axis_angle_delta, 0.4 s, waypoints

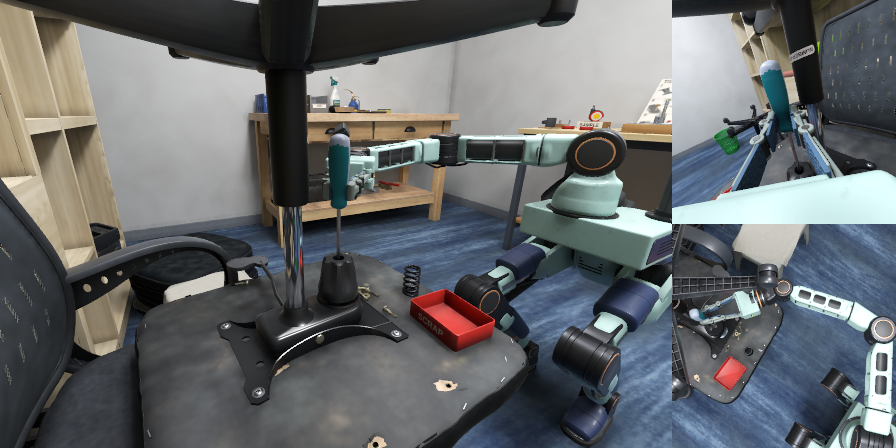R 704 -41 772, 60 80 0, 80 -60 1, 21. Base. Camera 942 390 886, -45 -83 -33, -88 47 0

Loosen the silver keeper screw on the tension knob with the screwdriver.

position: -0.1 0.2 0.6; rotation: 0.01 -0.03 -1.00 18.9; gripper: 0.0
base: 0.0 0.0 0.0
